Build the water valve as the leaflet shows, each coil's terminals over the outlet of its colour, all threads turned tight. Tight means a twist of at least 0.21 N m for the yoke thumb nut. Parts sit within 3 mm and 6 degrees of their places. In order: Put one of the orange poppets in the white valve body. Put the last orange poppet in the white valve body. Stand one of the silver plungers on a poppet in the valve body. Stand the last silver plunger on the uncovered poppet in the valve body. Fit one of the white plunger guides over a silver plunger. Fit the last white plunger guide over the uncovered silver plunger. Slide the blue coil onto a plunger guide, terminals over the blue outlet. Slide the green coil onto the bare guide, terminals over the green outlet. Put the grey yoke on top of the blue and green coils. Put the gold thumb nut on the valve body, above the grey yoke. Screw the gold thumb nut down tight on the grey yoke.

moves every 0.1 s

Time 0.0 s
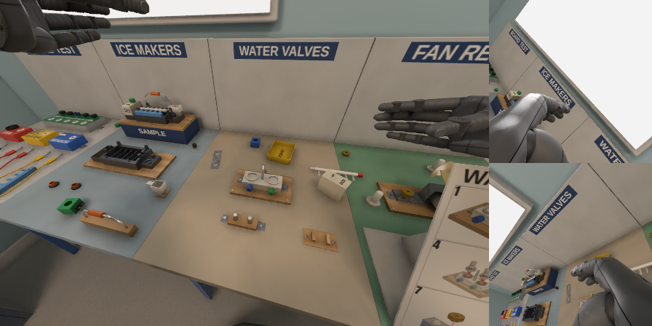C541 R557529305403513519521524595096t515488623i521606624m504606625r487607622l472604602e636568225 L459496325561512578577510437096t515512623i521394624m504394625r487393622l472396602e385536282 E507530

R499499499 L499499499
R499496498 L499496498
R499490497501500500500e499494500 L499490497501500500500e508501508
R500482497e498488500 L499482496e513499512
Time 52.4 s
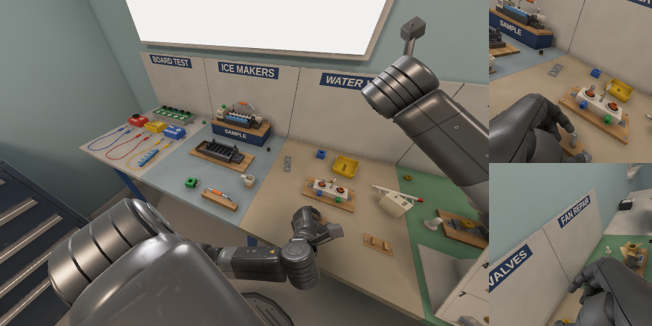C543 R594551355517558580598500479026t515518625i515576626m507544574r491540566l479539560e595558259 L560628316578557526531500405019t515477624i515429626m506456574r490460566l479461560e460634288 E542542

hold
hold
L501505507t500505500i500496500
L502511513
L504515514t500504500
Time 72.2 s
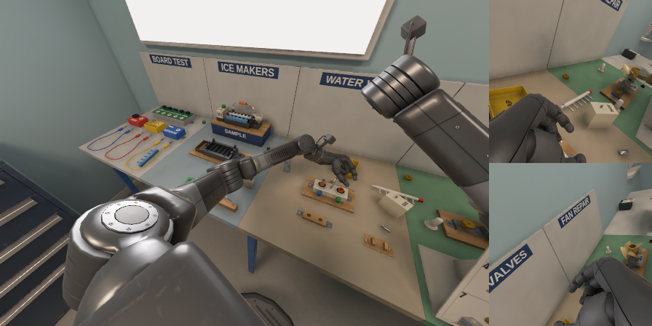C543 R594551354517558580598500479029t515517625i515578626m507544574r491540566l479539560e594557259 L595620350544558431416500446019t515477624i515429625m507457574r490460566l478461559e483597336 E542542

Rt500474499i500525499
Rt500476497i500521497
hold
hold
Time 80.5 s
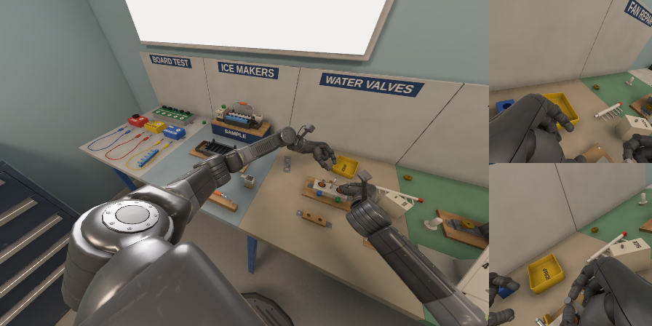C543 R591623349484557580598500519001t518534606i519557608m506545564r490543557l478542552e600602230 L584617369556557440427500432022t515479624i515428625m507457574r490460566l478461559e473594340 E542542

R493502508i501494497
Rt500503499i501497498
Rt500502499m500500501r500500501
Rl501499501
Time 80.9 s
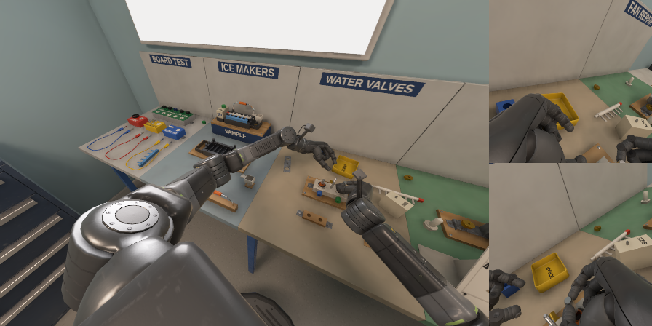C543 R590624350484557580598500519002t517534606i519557607m506545563r490543556l478542551e599602232 L584617369556557440427500432022t515479624i515428625m507457574r490460566l478461559e473594340 E542542

Rm500500502
R500499499
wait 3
R500502499
R500506499
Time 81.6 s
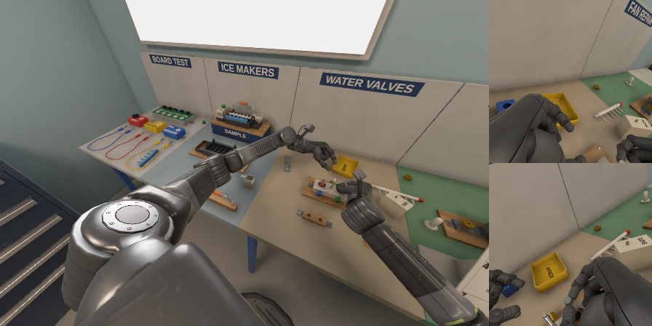C543 R590624350484557580598500519002t517534606i519557607m506545565r490543557l478541552e599602232 L584617369556557440427500432022t515479624i515428625m507457574r490460566l478461559e473594340 E542542

R500507498
R500505498
R501504498
R500504499
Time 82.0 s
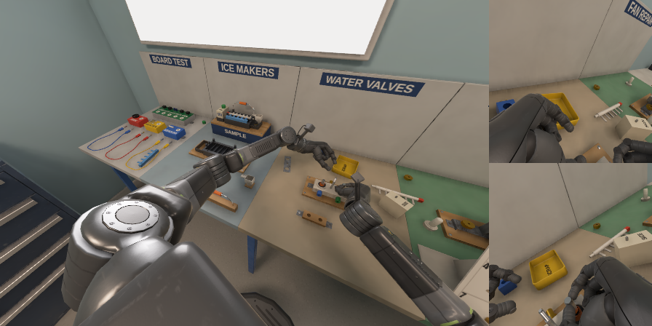C543 R590627350484557580598500519002t517534606i519557607m506545565r490543557l478541552e598603232 L584617369556557440427500432022t515479624i515428625m507457574r490460566l478461559e473594340 E542542

R500504499
R500503499
R500503499
R500502499
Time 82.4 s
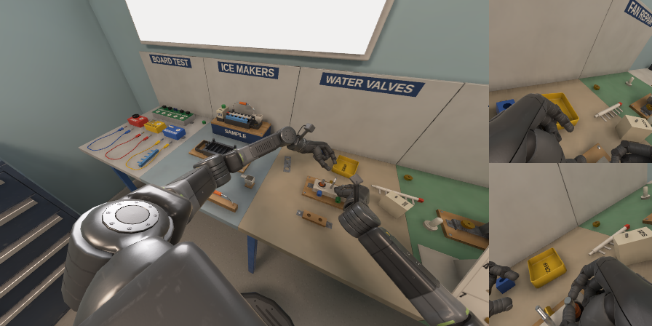C543 R590629350484557580598500519002t517534606i519557607m506545565r490543557l478541552e597604232 L584617369556557440427500432022t515479624i515428625m507457574r490460566l478461559e473594340 E542542

R500501498
hold
hold
hold
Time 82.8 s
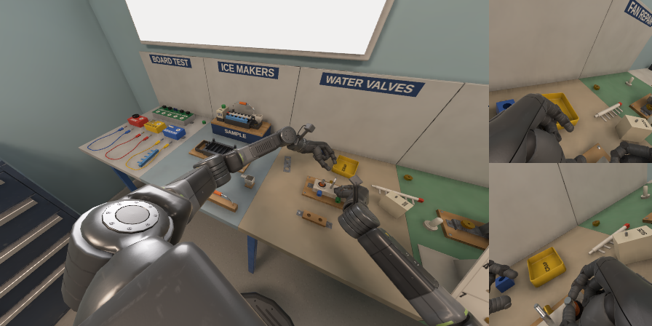C543 R590630350484557580598500519002t517534606i519557607m506545565r490543557l478541552e597604232 L584617369556557440427500432022t515479624i515428625m507457574r490460566l478461559e473594340 E542542

R500499499
Ri500498499r500500501
Rt500501500i500499500r500499500
Rt500499500i500501500r500500499
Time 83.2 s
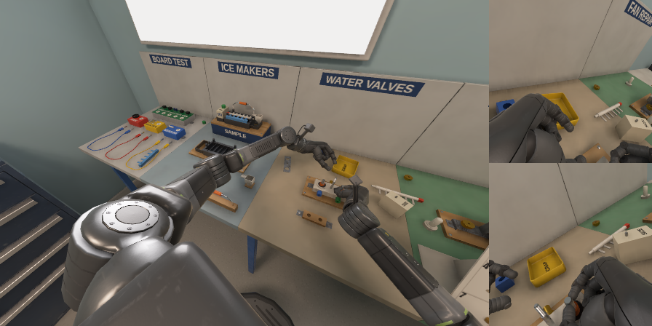C543 R590630350484557580598500519002t517534606i519557608m506545565r490542558l478541552e597604232 L584617369556557440427500432022t515479624i515428625m507457574r490460566l478461559e473594340 E542542

Rt500498500r500500499
Rt500497500i500502500
Rt500497500i500503500
Rt500495500i499507500m500500501r500500501l500500501
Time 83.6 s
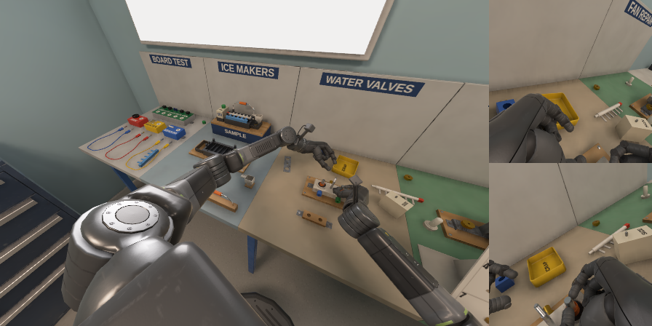C543 R590630350484557580598500519007t517531606i519560608m506545565r490542557l478541552e597604232 L584617369556557440427500432022t515479624i515428625m507457574r490460566l478461559e473594340 E542542

Rt499490501i498512500m500499505r500500503
Rt499493501m500499507r500499503l500498506
Rt500496500m500499507r500497504
Rr500498504l500500503
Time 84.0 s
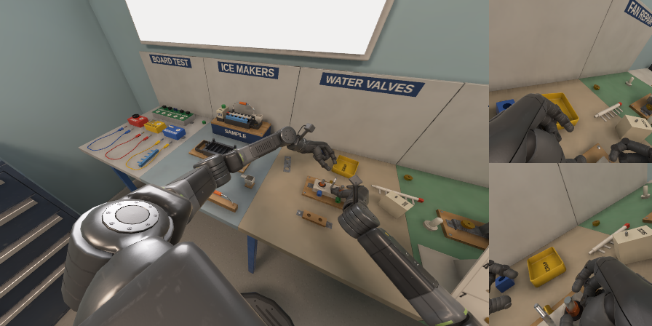C543 R590630350484557580598500519019t517523607i517571608m506543572r490540561l478539557e597604232 L584617369556557440427500432022t515479624i515428625m507457574r490460566l478461559e473594340 E542542

Rt500500499m500500503r500498504l501500502
Rr500500502 L498498499
R500496497r500500502 L488493502501498501500
R501492495l500500501 L476487506502495502500
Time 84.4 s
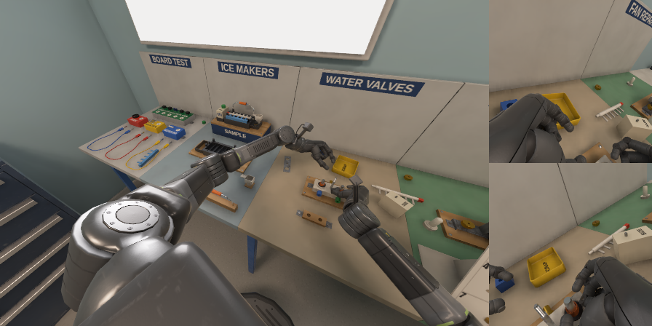C543 R590629350484557580598500519019t517523606i517571608m506543574r490540564l479539559e597604231 L580616370557558442428500430022t515479624i515428625m507457574r490460566l478461559e470594340 E542542

R501486493r500500502 L463480511502492502500
R501480492e509492497 L455477512502490503500
R501468495e511487501 L451475514502489504500
R501456499r500501500e511482506 L450474514503489504500
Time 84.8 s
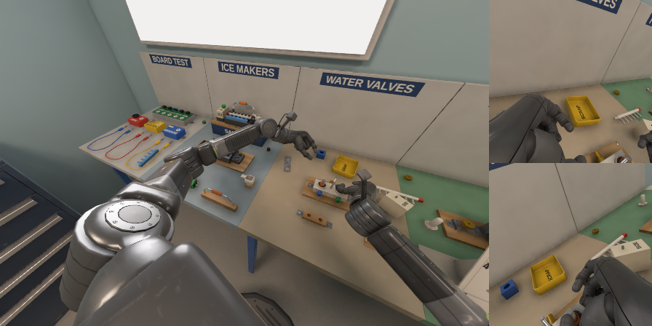C543 R591619348484557581598500519019t517523606i517571608m506543574r490540566l479539559e601601230 L562607377562563453440499420022t515479624i515428625m507457574r490460566l478461559e451589343 E542542

R500445501e510477511 L451474514503489504500
R500436501e510472514 L451474514502489503500
R499432501e509469516 L454475513502490503500
R499432501e507468517 L458478511502491503500
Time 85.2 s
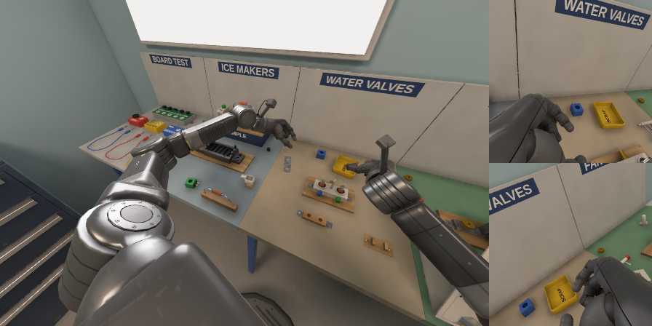C543 R591593349484557580598500519019t517523606i517571608m506543574r490540566l479539559e605590236 L542597383565567465453500412022t515479624i515428625m507457574r490460566l478461559e433579342 E542542

R500435501e505467517 L465481509502493503500
R501439501e503468516 L470484508502494503500
R500446501e501471515 L477487506501495502500
R500454500e500474513 L482490504501496501500
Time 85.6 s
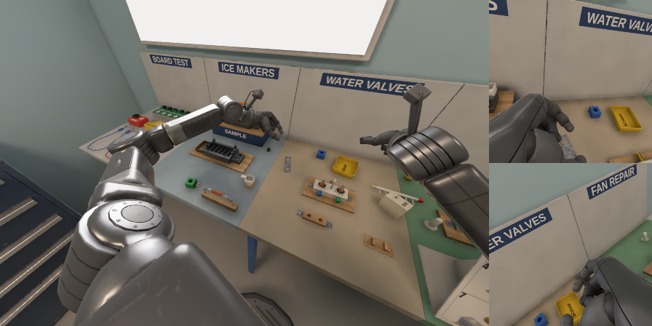C543 R591569350484557580598500519019t517523606i517571608m506543574r490540566l479539559e607577242 L531592387566570472461500408022t515479624i515428625m507457574r490460566l478461559e423572339 E542542

R500464500e500479510 L490493501
R500472500 L496496500500499501500
R500484499
L501499499500500500500
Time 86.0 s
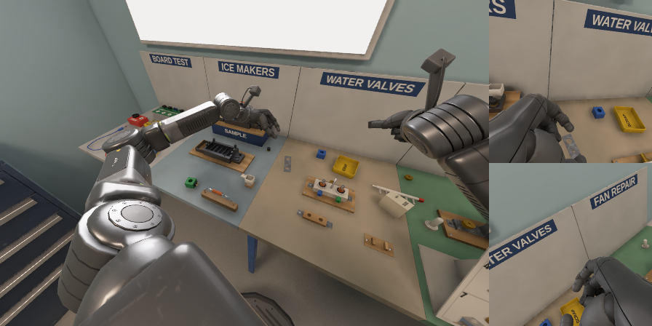C543 R591560350484558580598500519019t517523606i517571608m506543574r490540566l479539559e607570245 L529590388565571473462500407022t515479624i515428625m507457574r490460566l478461559e421570338 E542542

hold
hold
L500498498
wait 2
R501499498
hold
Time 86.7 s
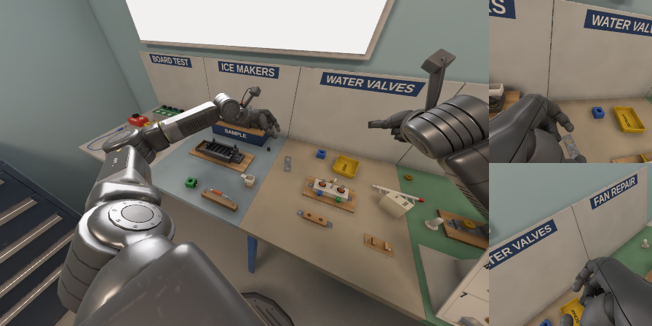C543 R591560350484557580598500519019t517523606i517571608m506543574r490540566l479539559e607570245 L529590388566571473462500407022t515479624i515428625m507457574r490460566l478461559e421571338 E542542

L500498498
R500499498
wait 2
B501498498
B505493494
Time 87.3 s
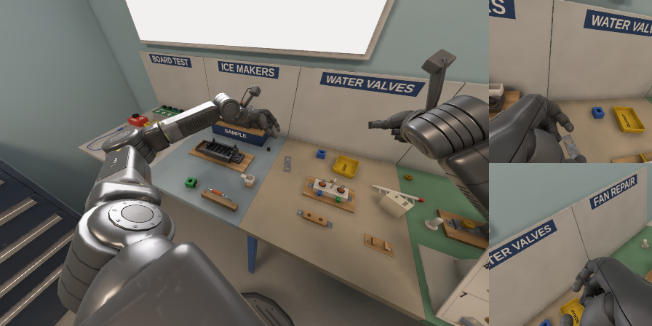C543 R591560350484557580598500519019t517523606i517571608m506543574r490540566l479539559e607570245 L529590387566570473462500407022t515479624i515428625m507457574r490460566l478461559e421570338 E542542

B511486488
B517478481
L505499499 B522471475
B526464470
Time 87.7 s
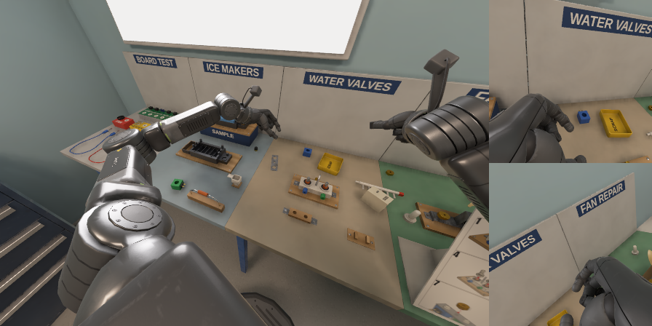C543 R592559349485557580598500519019t517523606i517571608m506543574r490540566l479539559e611570243 L530590387566570473462500407022t515479624i515428625m507457574r490460566l478461559e426571339 E542542

B529459465
B533454461
B536450457
B537447455
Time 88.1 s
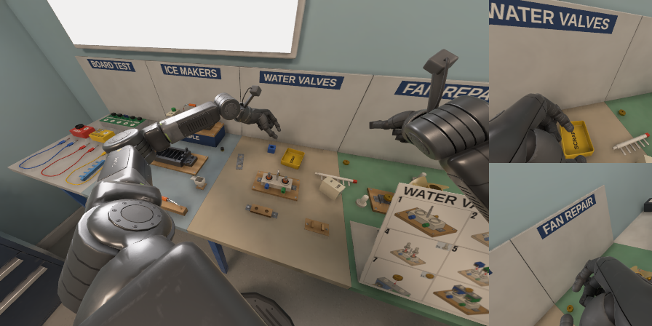C543 R592560349484557580598500519019t517523606i517571608m506543574r490540566l479539559e608570244 L529590387566570473462500407022t515479624i515428625m507457574r490460566l478461559e422571338 E542542

B538445453
B540443452
B540443452
B539445453
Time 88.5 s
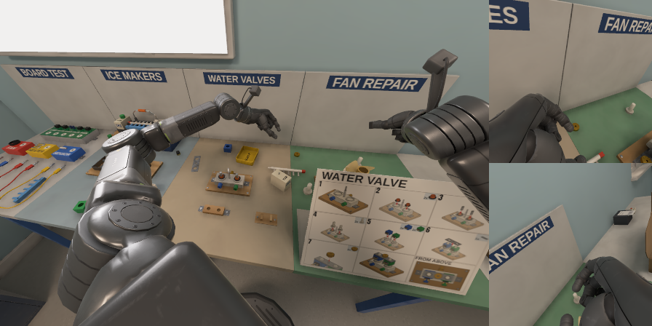C543 R591560349484557580598500519019t517523606i517571608m506543574r490540566l479539559e607570244 L529590387566570473462500407022t515479624i515428625m507457574r490460566l478461559e421570338 E542542

B536448456
B534451458
B532455462
B528462467
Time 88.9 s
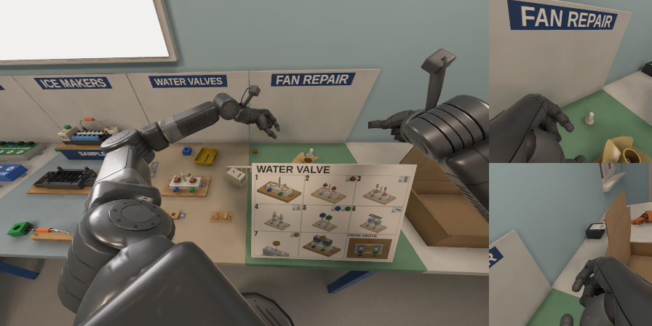C543 R590560349484557580598500519019t517523606i517571608m506543574r490540566l479539559e609570243 L528590387566571473462500407022t515479624i515428625m507457574r490460566l478461559e424570339 E542542

B524467472
B520473477
B515481483
B509488489
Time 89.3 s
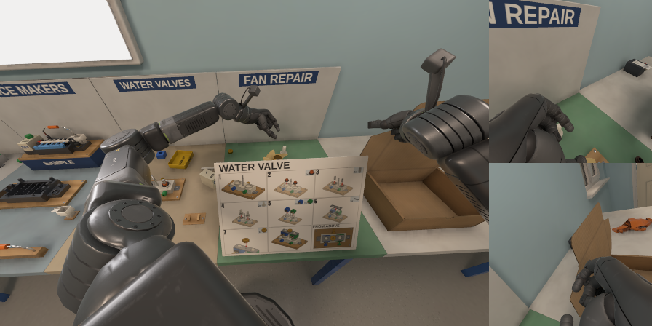C543 R590560350484557580598500519019t517523606i517571608m506543574r490540566l479539559e605570245 L528590387565571473462500407022t515479624i515428625m507457574r490460566l478461559e419570338 E542542

hold
hold
hold
hold
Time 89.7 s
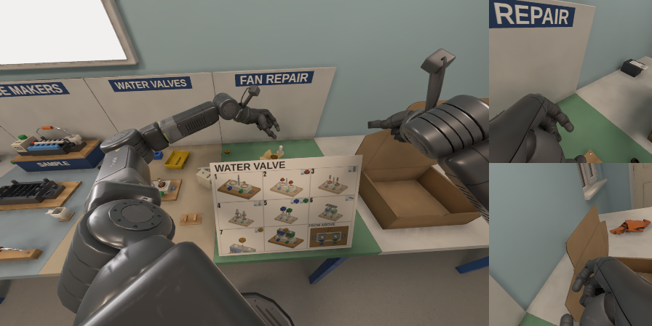C543 R591559350484557580598500519019t517523606i517571608m506543574r490540566l479539559e607570245 L528590388566570473462500407022t515479624i515428625m507457574r490460566l478461559e421570338 E542542

hold
hold
hold
hold
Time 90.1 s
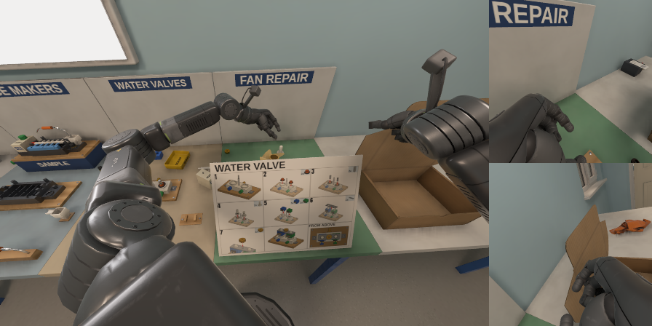C543 R591560350484557580598500519019t517523606i517571608m506543574r490540566l479539559e607570245 L529590388566571473462500407022t515479624i515428625m507457574r490460566l478461559e420571338 E542542

hold
hold
hold
E508497
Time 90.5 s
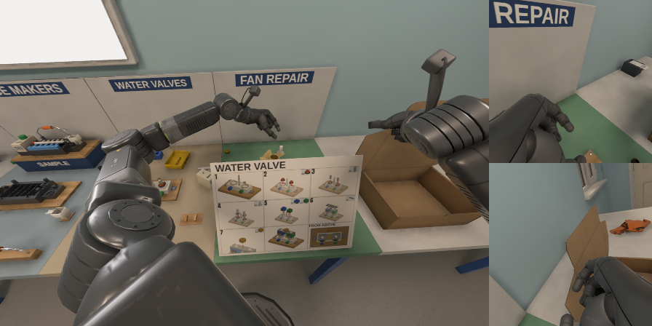C543 R591560350484557580598500519019t517523606i517571608m506543574r490540566l479539559e607570245 L529590388566570473462500407022t515479624i515428625m507457574r490460566l478461559e421570338 E542542

E529489
E553479
E564474
E554478
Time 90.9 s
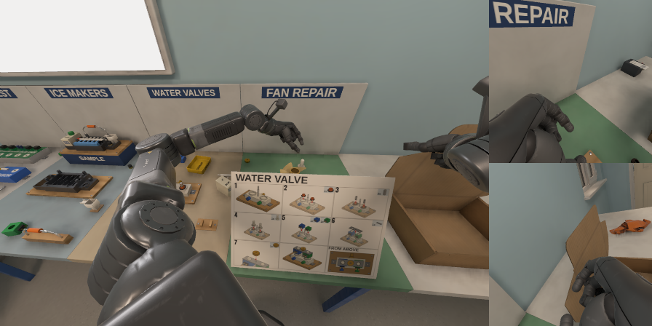C539 R610561332499557582600500502019t517523606i517571608m506543574r490540566l479539559e608572226 L556592380560571462447500415022t515479624i515428625m507457574r490460566l478461559e440572350 E552538

hold
hold
hold
hold
